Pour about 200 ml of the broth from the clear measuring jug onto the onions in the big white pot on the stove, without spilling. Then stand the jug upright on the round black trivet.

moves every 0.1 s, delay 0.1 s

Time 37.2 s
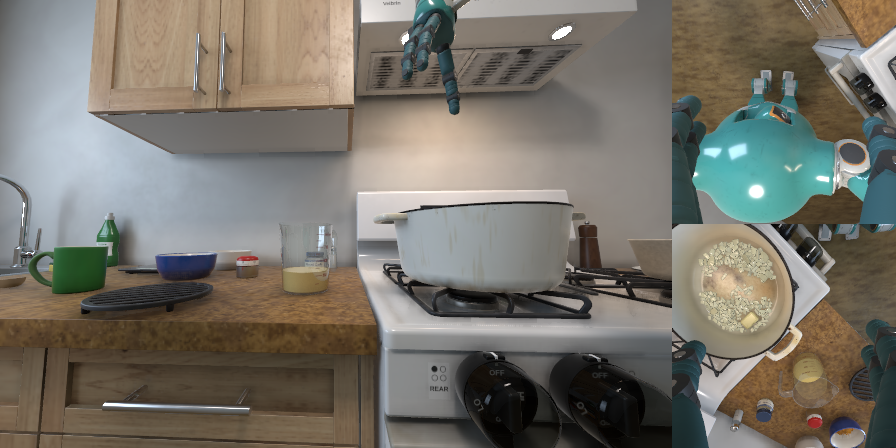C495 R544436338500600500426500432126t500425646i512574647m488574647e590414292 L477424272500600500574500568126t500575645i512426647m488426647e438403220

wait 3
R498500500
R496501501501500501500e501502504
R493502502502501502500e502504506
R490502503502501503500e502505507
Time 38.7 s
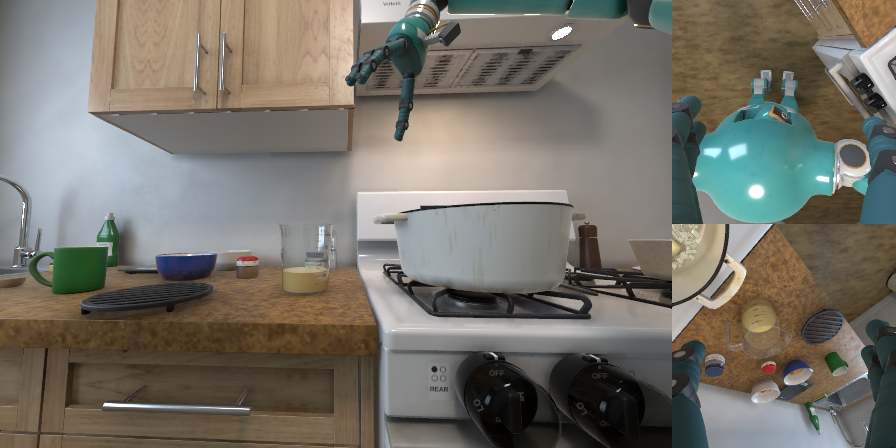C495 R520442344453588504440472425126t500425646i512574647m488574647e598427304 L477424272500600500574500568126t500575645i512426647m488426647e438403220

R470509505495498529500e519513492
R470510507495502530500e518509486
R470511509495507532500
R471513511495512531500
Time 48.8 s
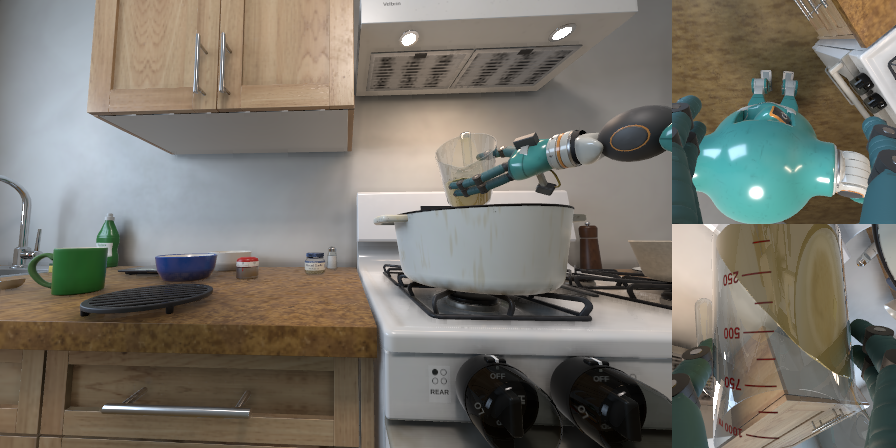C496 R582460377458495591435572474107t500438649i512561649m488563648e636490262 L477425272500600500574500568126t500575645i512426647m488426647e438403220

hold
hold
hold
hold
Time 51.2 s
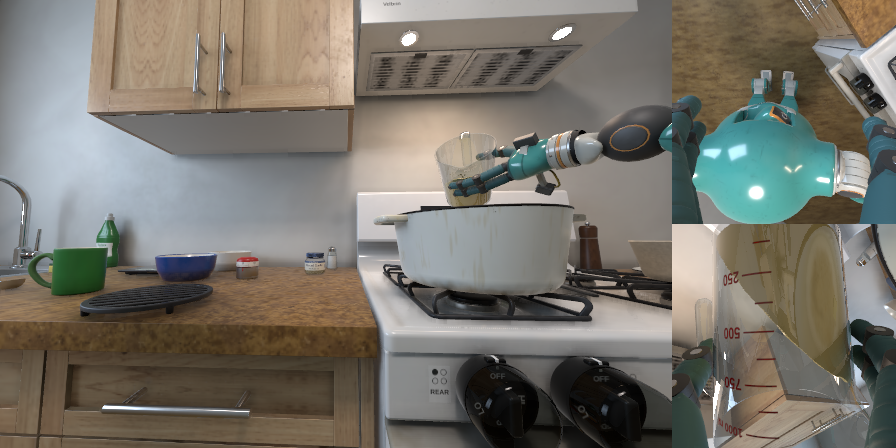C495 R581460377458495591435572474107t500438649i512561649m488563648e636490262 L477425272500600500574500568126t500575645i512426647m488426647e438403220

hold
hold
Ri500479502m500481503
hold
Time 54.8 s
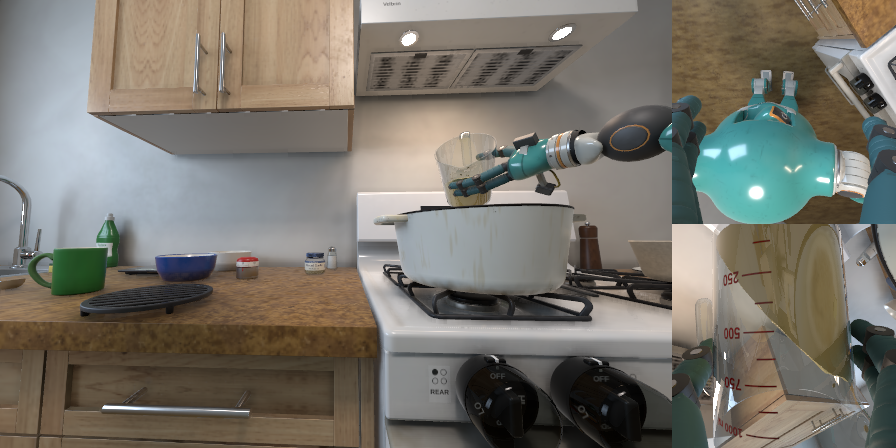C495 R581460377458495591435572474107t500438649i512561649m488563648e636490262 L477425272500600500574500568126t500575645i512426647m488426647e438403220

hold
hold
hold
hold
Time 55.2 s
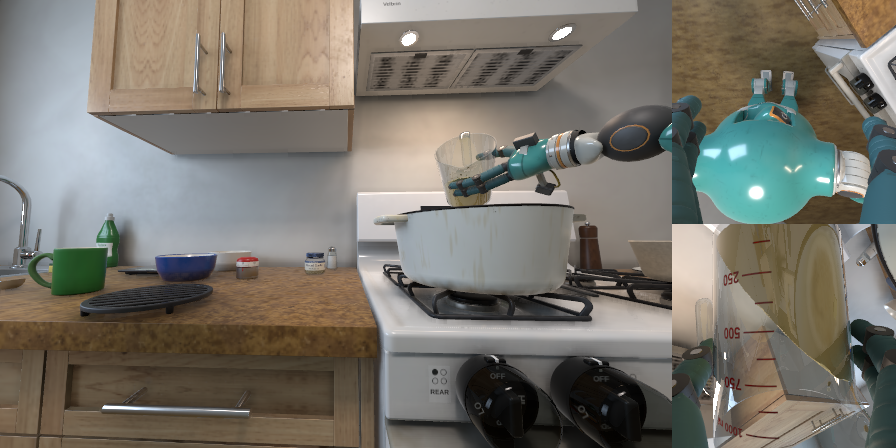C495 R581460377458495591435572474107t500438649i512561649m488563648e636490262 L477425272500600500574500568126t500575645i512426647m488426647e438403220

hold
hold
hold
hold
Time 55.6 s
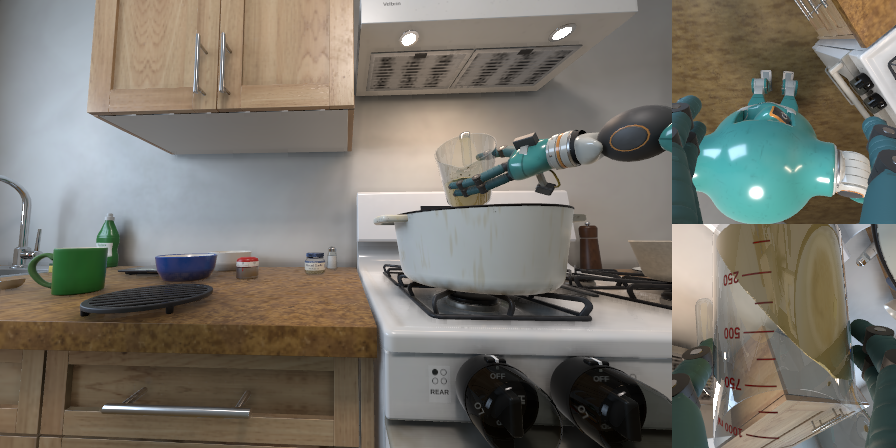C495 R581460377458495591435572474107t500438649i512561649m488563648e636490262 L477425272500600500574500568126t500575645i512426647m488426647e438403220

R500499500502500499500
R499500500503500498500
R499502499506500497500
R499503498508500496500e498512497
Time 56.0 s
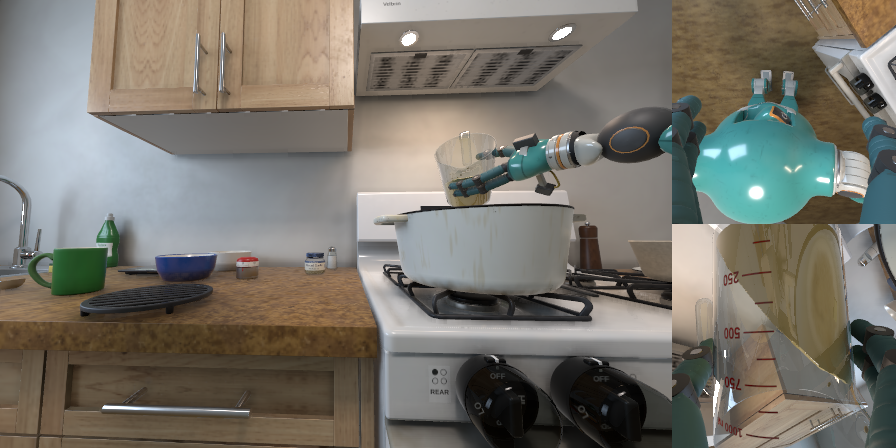C495 R581460377458494591436573476107t500438649i512561649m488563648e636490262 L477425272500600500574500568126t500575645i512426647m488426647e438403220

R500502498508500495500e498510498
R499502498506500496500
R499501499506500497500
R499501499506500497500
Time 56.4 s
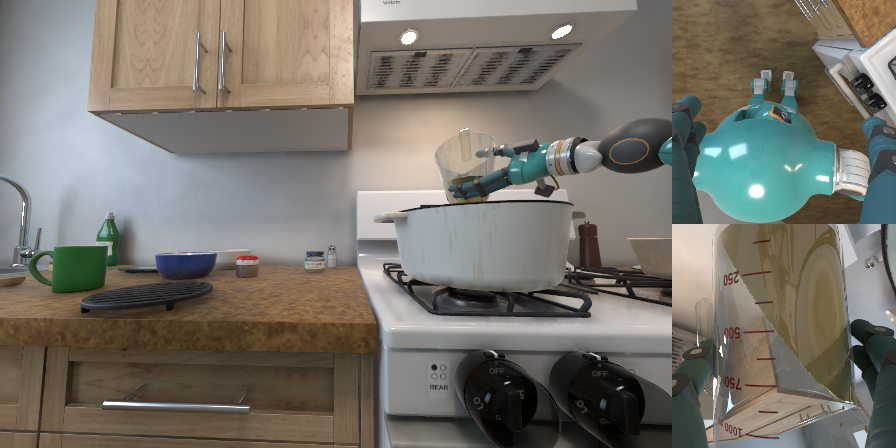C496 R581460377458487590441579483107t500438649i512561649m488563648e635494261 L477424272500600500574500568126t500575645i512426647m488426647e438403220

R499500499505500497500
R499499498505500497500
R499498498505500497500
R499497498505500497500
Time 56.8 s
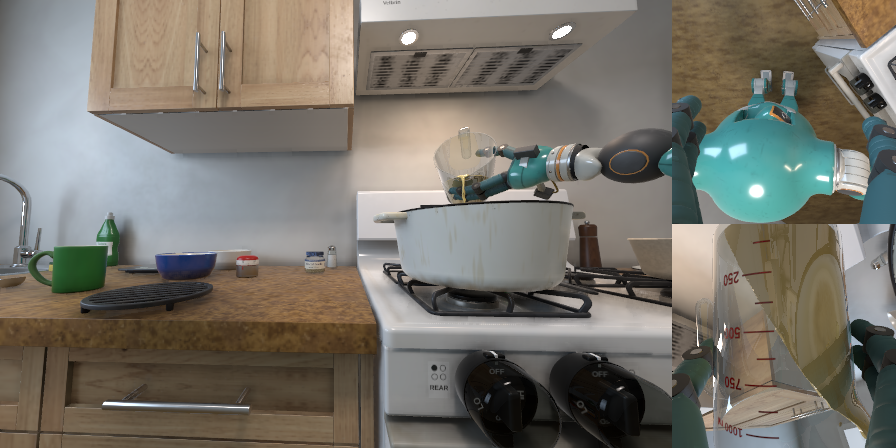C496 R581460377457483589444582488107t500438649i512561649m488563648e635496261 L477424272500600500574500568126t500575645i512426647m488426647e438403220

R499497499504500497500
R499497499504500498500
R499497499504500498500
R500497498504500498500
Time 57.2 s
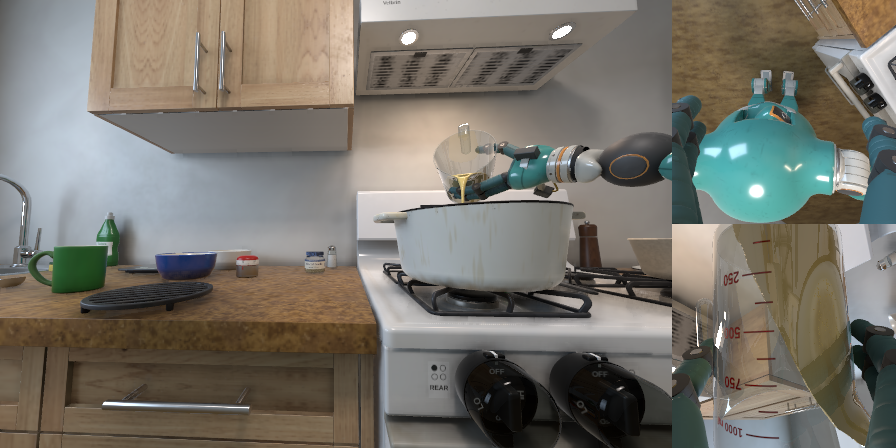C495 R580459376456479587448585494107t500438649i512561649m488563648e635496260 L477424272500600500574500568126t500575645i512426647m488426647e438403220

R500496498504500498500
R499497499503500498500
R499497499503500498500
R499497499503500498500
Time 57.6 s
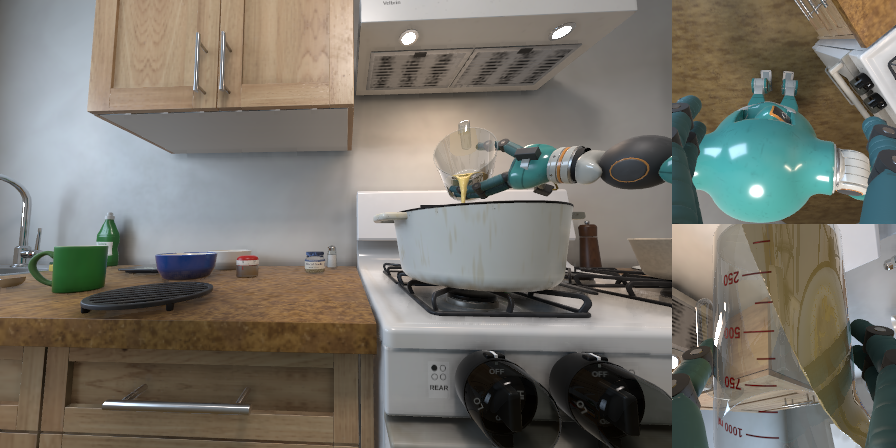C495 R580458375456476586450587499107t500438649i512561649m488563648e635496260 L477424272500600500574500568126t500575645i512426647m488426647e438403220

R500498499503500499500
R500498499502500499500t500527502i500477503
R500498499502500499500
R499498499502500499500
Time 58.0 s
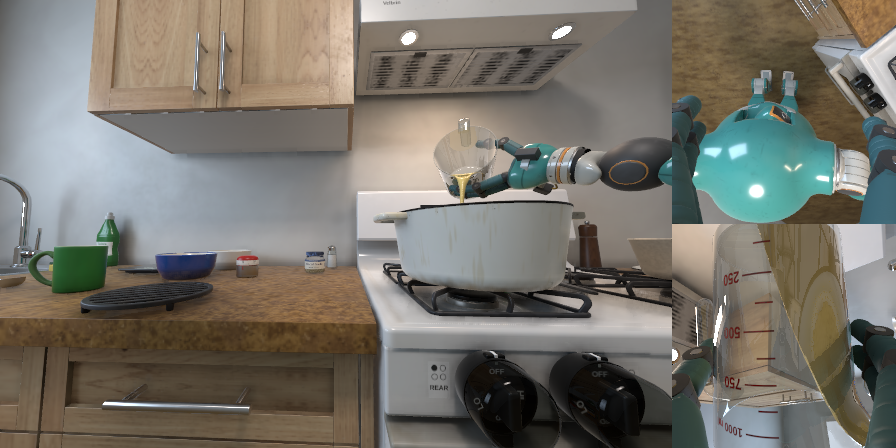C495 R580458375455474585452588502107t500438649i512561649m488563648e635496260 L477424272500600500574500568126t500575645i512426647m488426647e438403220

hold
hold
R500499500
hold
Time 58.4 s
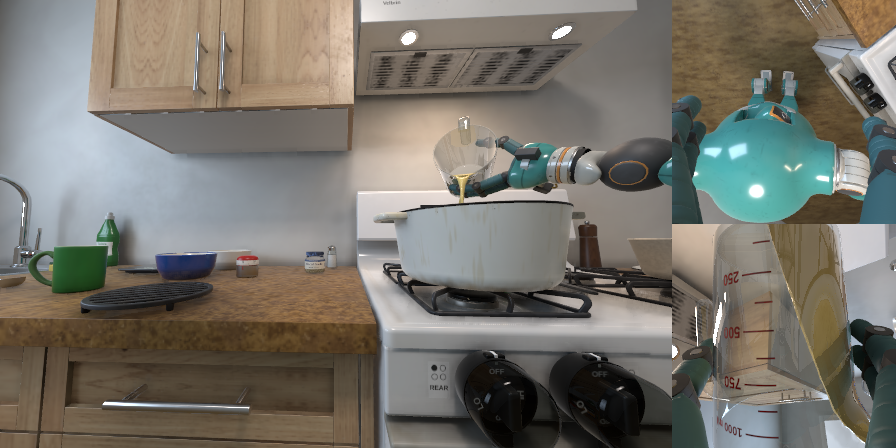C495 R580457375455473585453588503107t500438649i512561650m488563648e635496260 L477424272500600500574500568126t500575645i512426647m488426647e438403220

hold
hold
hold
hold
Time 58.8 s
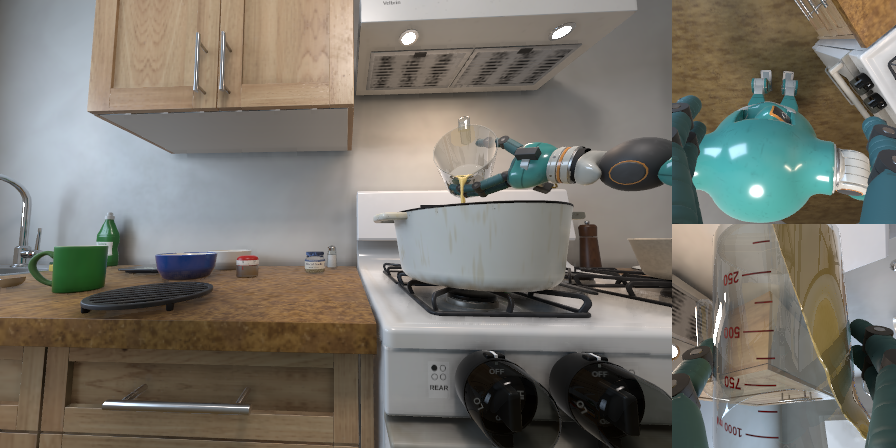C495 R580457375455473585453588503107t500438649i512561650m488563648e635496260 L477424272500600500574500568126t500575645i512426647m488426647e438403220

hold
hold
hold
hold
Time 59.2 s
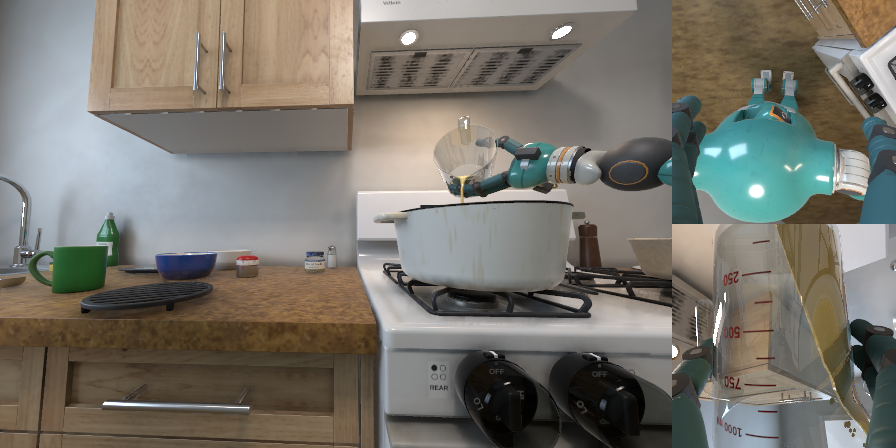C495 R580457375455473585453588503107t500438649i512561650m488563648e635496260 L477424272500600500574500568126t500575645i512426647m488426647e438403220

hold
hold
R500501501499500501500
R501503501496500502500
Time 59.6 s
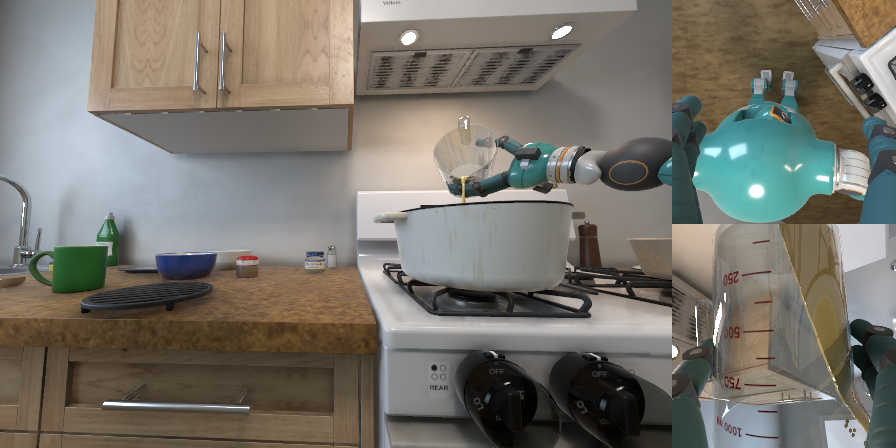C495 R580457375455473585453588503107t500438649i512561650m488563648e635496260 L477424272500600500574500568126t500575645i512426647m488426647e438403220

R502505502492500505500
R502505503490500507500
R502504504488500508500e500497504
R501501504486499508500e502492504
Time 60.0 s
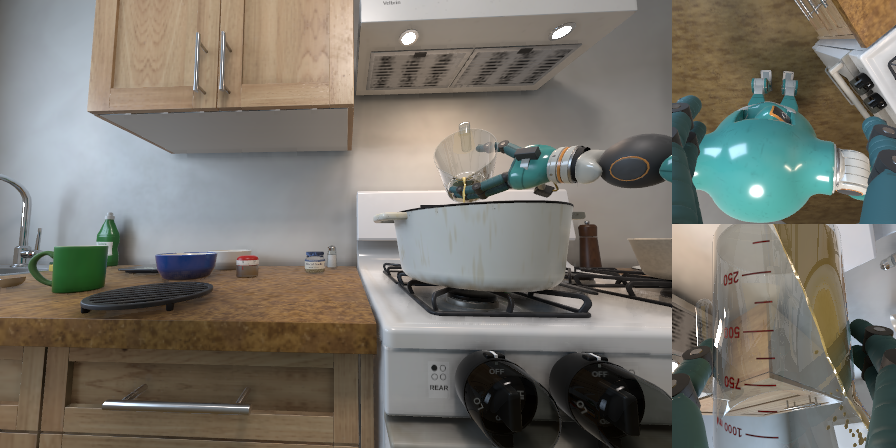C495 R580459376456479588447585494107t500438649i512561650m488563648e635496260 L477424272500600500574500568126t500575645i512426647m488426647e438403220

R501497502487499507500e502488503
R501494501488500507500
R501495501491501506500
R500497501494500504500
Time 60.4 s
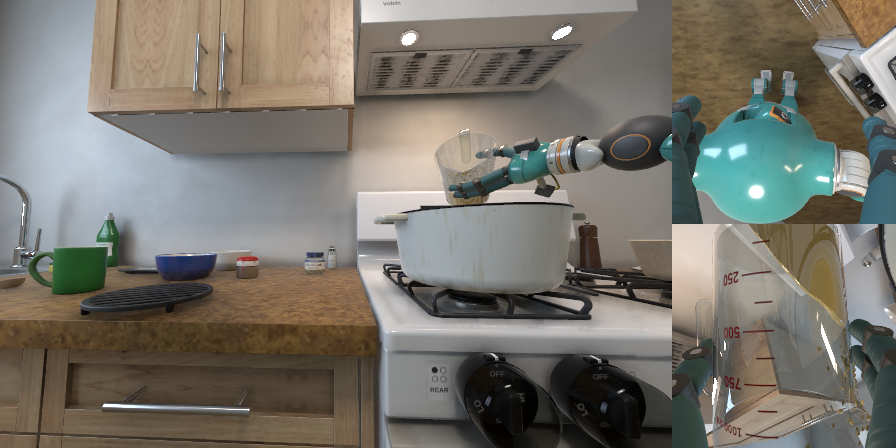C495 R581459377458491590438575478107t500438649i512561650m488563648e636492262 L477424272500600500574500568126t500575645i512426647m488426647e438403220

R500498501
hold
hold
hold
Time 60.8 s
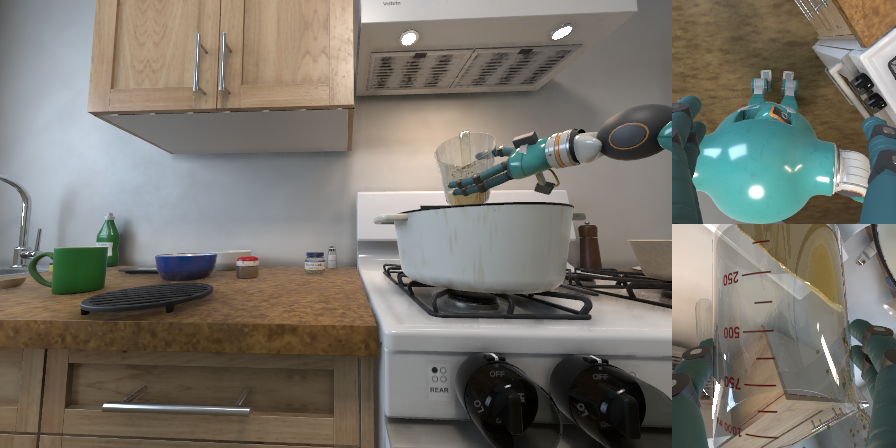C495 R581459377458495591435571474107t500438649i512561650m488563648e636490262 L477424272500600500574500568126t500575645i512426647m488426647e438403220

hold
hold
R501499500
hold
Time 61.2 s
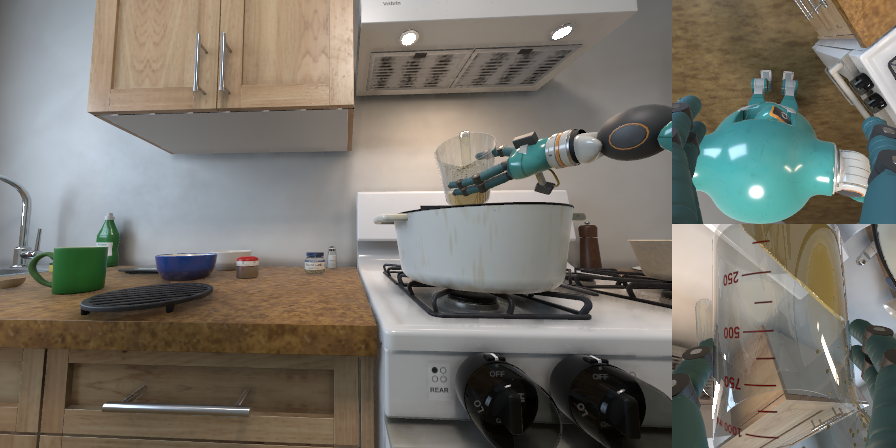C495 R581459377458495591435572474107t500438649i512561650m488563648e636490262 L477424272500600500574500568126t500575645i512426647m488426647e438403220

hold
hold
hold
hold
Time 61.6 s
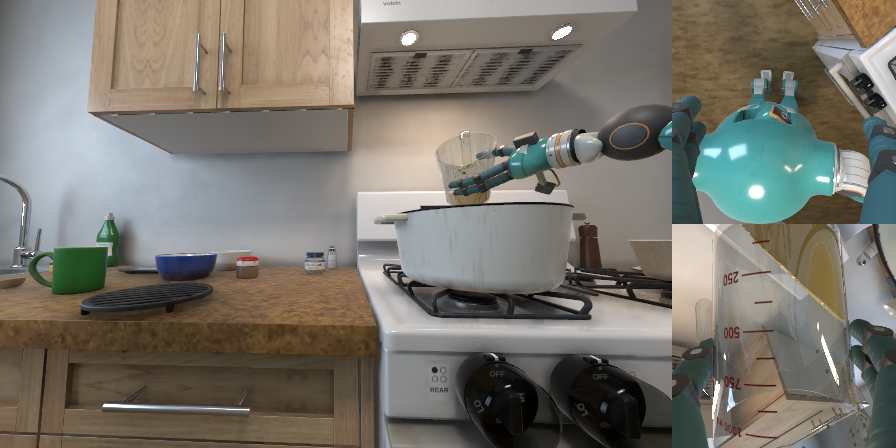C495 R582459378458495591435572474107t500438649i512561650m488563648e636490262 L477424272500600500574500568126t500575645i512426647m488426647e438403220

hold
hold
hold
hold
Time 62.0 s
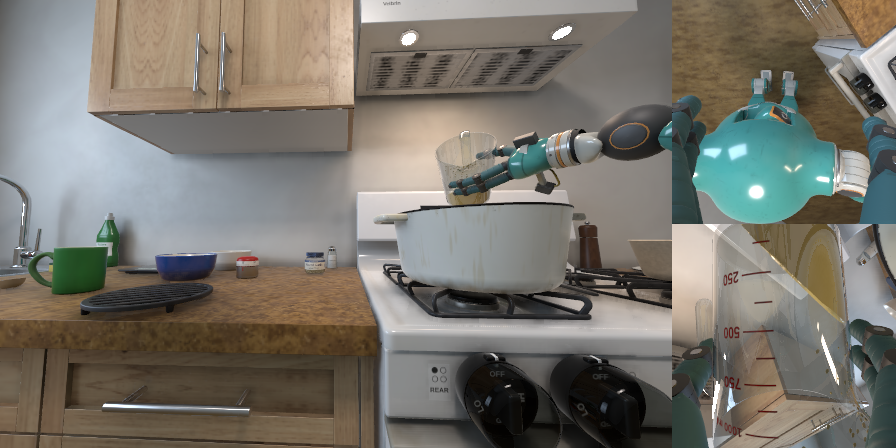C495 R582459378458495591435572474107t500438649i512561650m488563648e636490262 L477424272500600500574500568126t500575645i512426647m488426647e438403220

hold
hold
hold
hold
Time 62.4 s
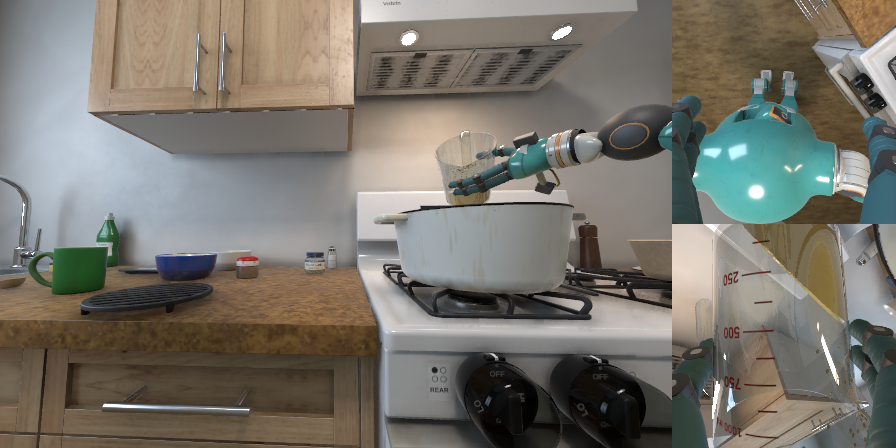C495 R582459378458495591435572474107t500438649i512561650m488563648e636490262 L477424272500600500574500568126t500575645i512426647m488426647e438403220

hold
hold
hold
hold
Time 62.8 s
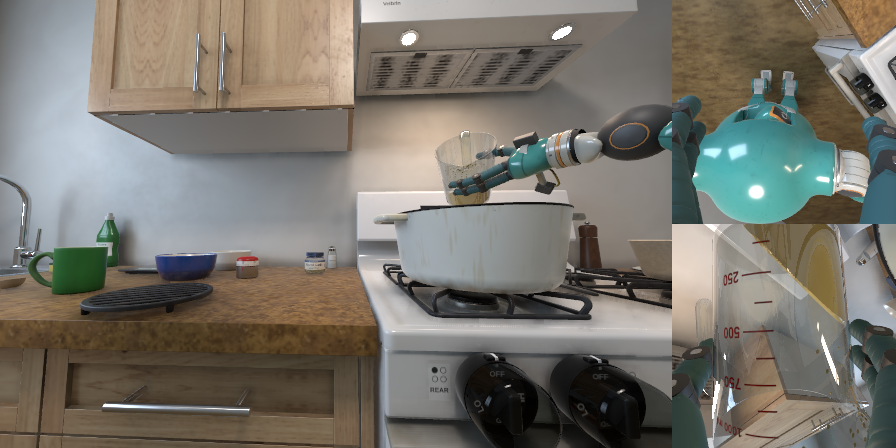C495 R582459378458495591435572474107t500438649i512561650m488563648e636490262 L477424272500600500574500568126t500575645i512426647m488426647e438403220

hold
hold
hold
hold
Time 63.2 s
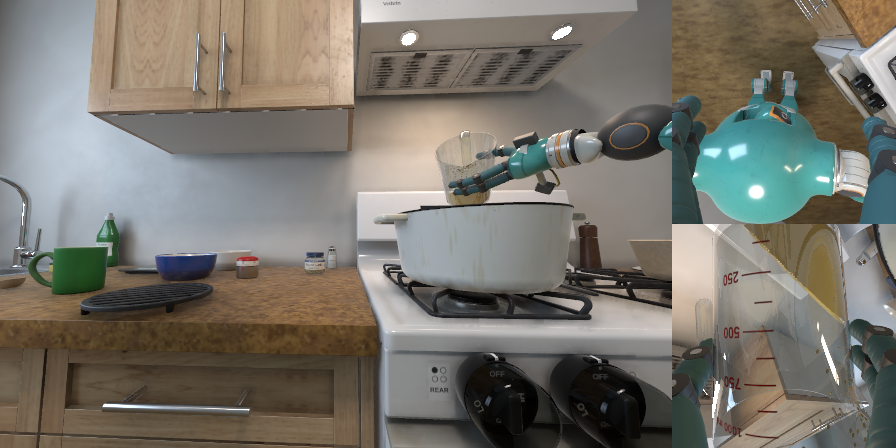C495 R582459378458495591435572474107t500438649i512561650m488563648e636490262 L477424272500600500574500568126t500575645i512426647m488426647e438403220

hold
hold
R500499499500500500500
R499498499
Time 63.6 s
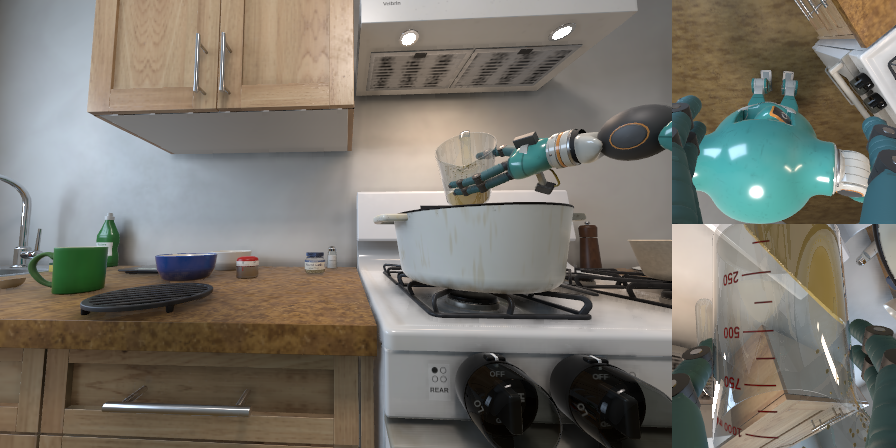C495 R582459378458495591435572474107t500438649i512561650m488563648e636490262 L477424272500600500574500568126t500575645i512426647m488426647e438403220

R496497499499499501500
R493496499498498501500
R488495498496497502500
R483493497494496503500
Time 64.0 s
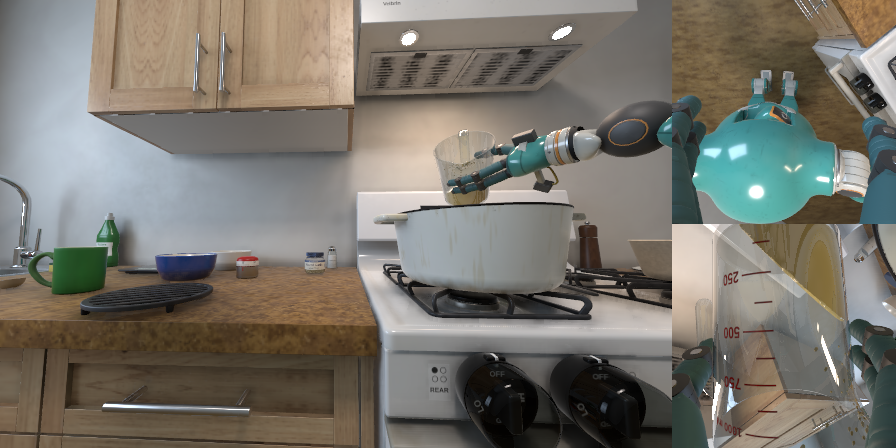C495 R580458377457496590435571472107t500438649i512561650m488563648e636489263 L477424272500600500574500568126t500575645i512426647m488426647e438403220

R476492496493495504500
R471492496492494504500
R464492495490492505500
R459492494490491505500
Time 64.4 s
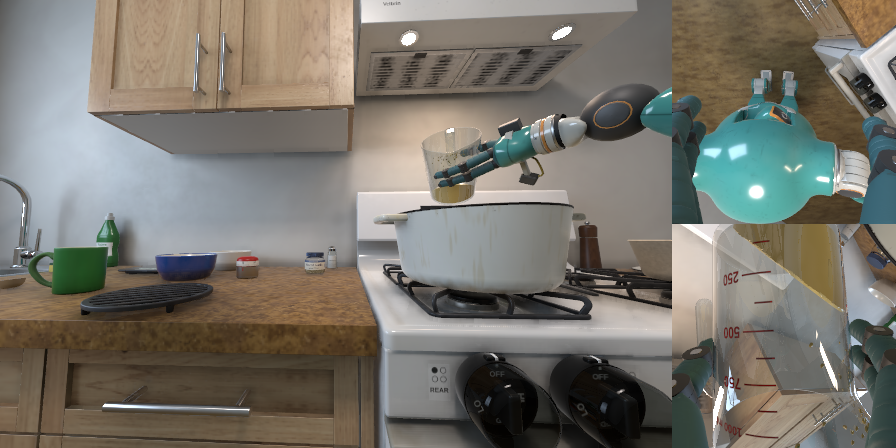C495 R570455376450503587434563460107t500438649i512561650m488563648e636484268 L477424272500600500574500568126t500575645i512426647m488426647e438403220

R455493492490491504500
R453496492489490503500
R451499492489490503500
R450502493489490503500
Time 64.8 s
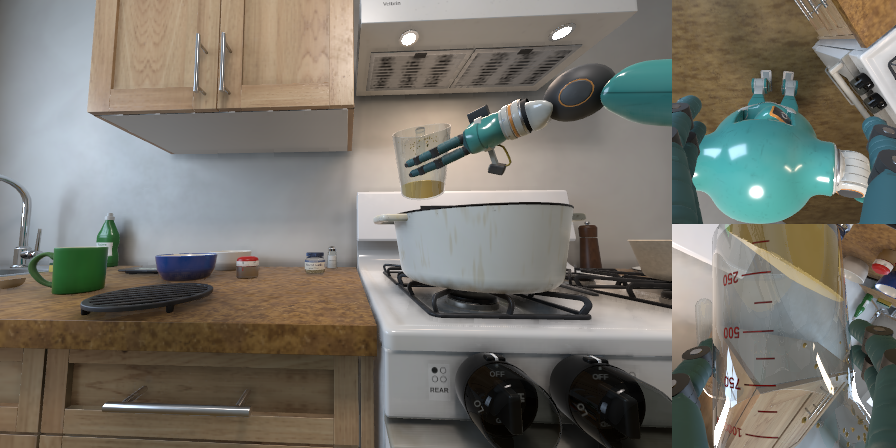C495 R554453373440511579436553444107t500438649i512561650m488563648e634476278 L477424272500600500574500568126t500575645i512426647m488426647e438403220

R449505492489490503500
R449508492489490503500
R449511492489490502500
R448512492489490502500
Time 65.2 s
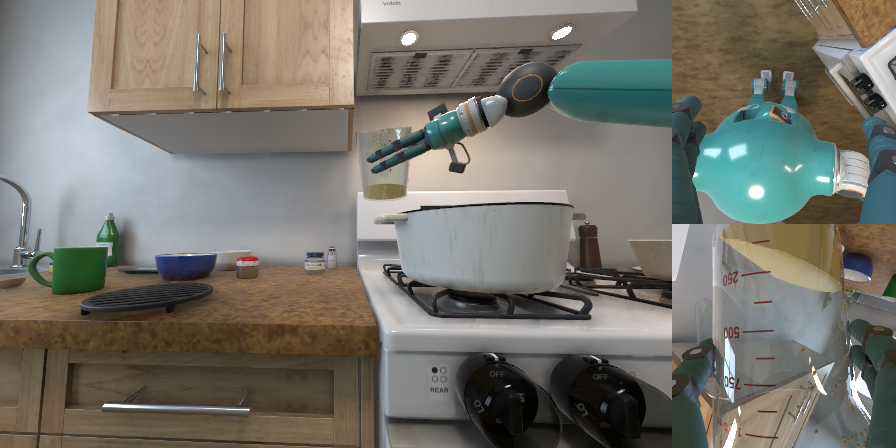C495 R529455369427522565444537426107t500438649i512561650m488563648e629469292 L477424272500600500574500568126t500575645i512426647m488426647e438403220

R447514492489490501500
R446516491489491501500e473478531
R446517491489491500500
R445518491489490500500
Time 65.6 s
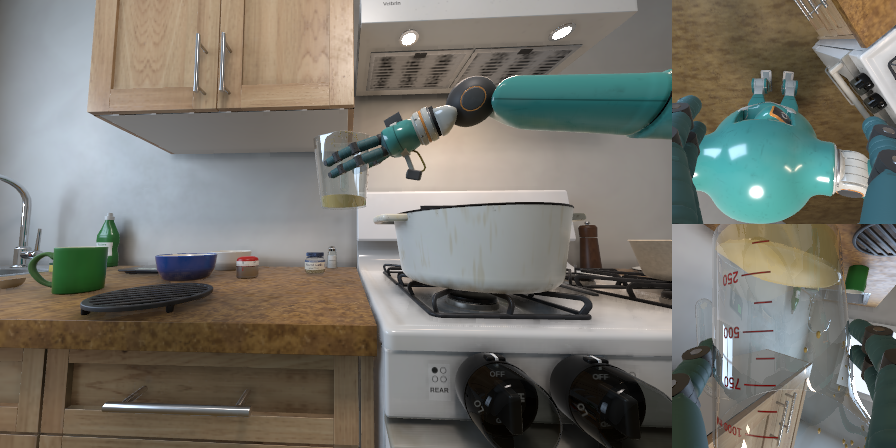C495 R509461366419529552454524415107t500438649i512561650m488563648e619461306 L477424272500600500574500568126t500575645i512426647m488426647e438403220

R444519492489490500500
R443521492490490499500
R443522491492490499500
R443522490494491499500
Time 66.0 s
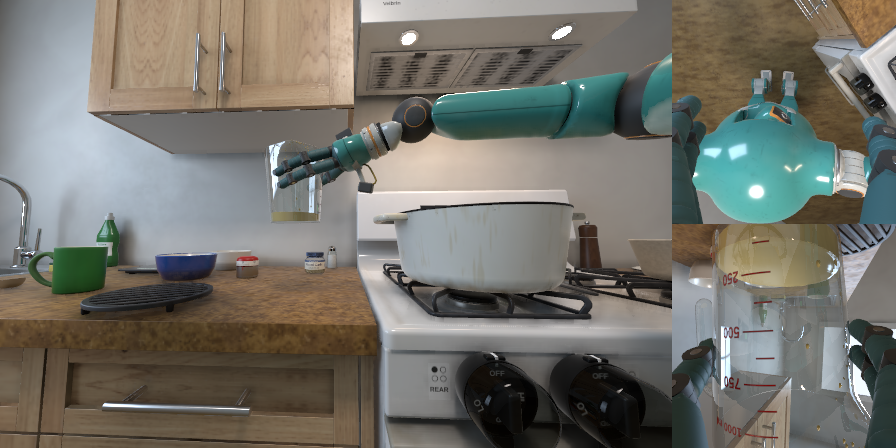C495 R481471362413538531469508405107t500438649i512561650m488563648e603453319 L477424272500600500574500568126t500575645i512426647m488426647e438403220

R442523490496491500500
R442524491497491500500
R444525492498492500500
R447524492500493500500
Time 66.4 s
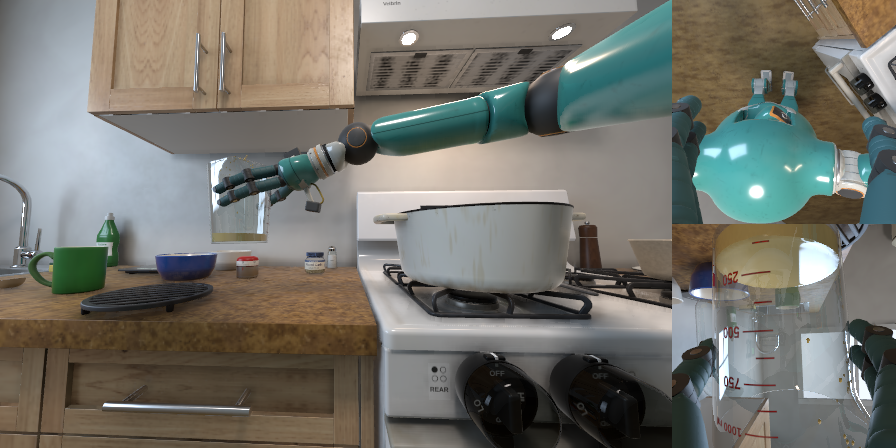C495 R456481357410541516483500402107t500438649i512561650m488563648e580448329 L477424272500600500574500568126t500575645i512426647m488426647e438403220

R452523492501494500500
R457521493500495500500
R465518495500497501500e465513506
R474516496500498501500e472510503
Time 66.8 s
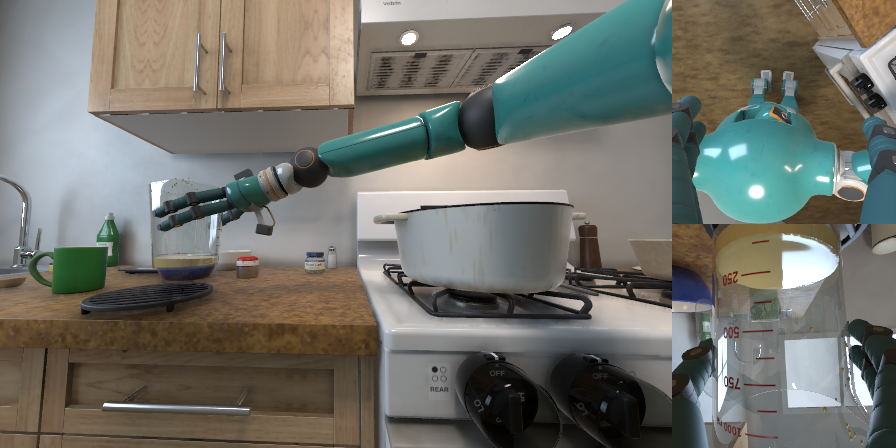C495 R435491353409541507492500400107t500438649i512561650m488563648e559452334 L477424272500600500574500568126t500575645i512426647m488426647e438403220

R482512497e480508501
R488509498501499500500e487504500
R494505499e492502500
R498507500500500500500
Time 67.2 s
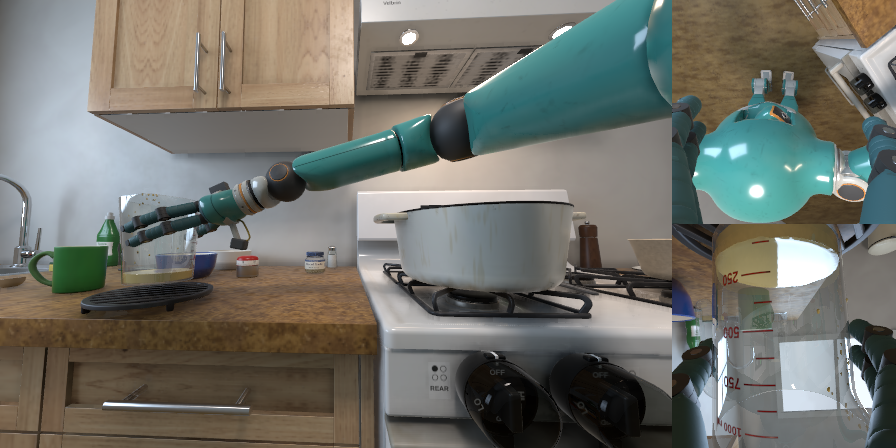C496 R426497352409541505495500400107t500438649i512561650m488563648e550455335 L477424272500600501574500568126t500575645i512426647m488426647e439402220

R500506500
R500503500
R500504499
R500504500
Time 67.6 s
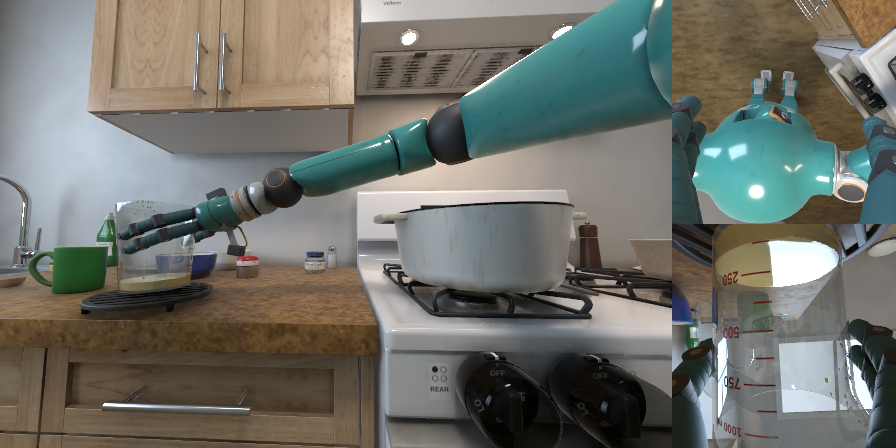C496 R425499352409541505495500400107t500438649i512561650m488563648e549457335 L477424272500600500574500568126t500575645i512426647m488426647e438403220

R500503500
hold
hold
R500500500i500476502m500483503
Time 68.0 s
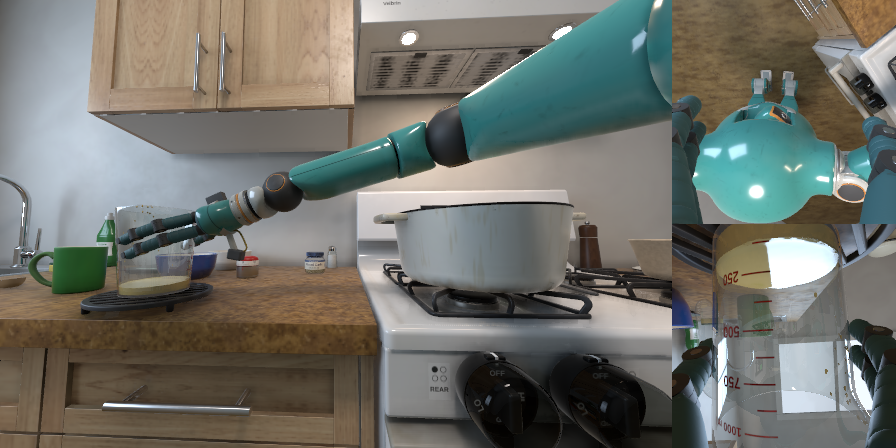C495 R425501352409541505495500400107t500438649i512561650m488563648e549457335 L477424272500600500574500568126t500575645i512426647m488426647e438403220

hold
hold
hold
R500501500t500520503i500483503m500487503
